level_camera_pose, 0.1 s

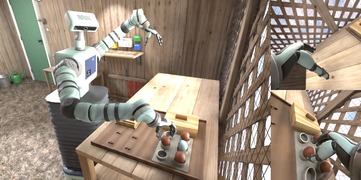R 124 480 536, 13 99 -2, 93 -12 35, 45, tips 13 11 105, 18 69 106, 4 68 105. L 115 163 1076, 0 100 0, -99 0 14, 81, tips 13 10 103, 18 -89 104, 3 -90 105. Base. Camera 550, -1 42 91, 100 2 0
R531620384513599498593488535045t500500500i500500500m500500500 L529541519500600500401500514081t500500500i500500500m500500500 B500500500

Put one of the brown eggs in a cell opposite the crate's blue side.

R531624384513599498593488535037t500504500i500496500m500495500
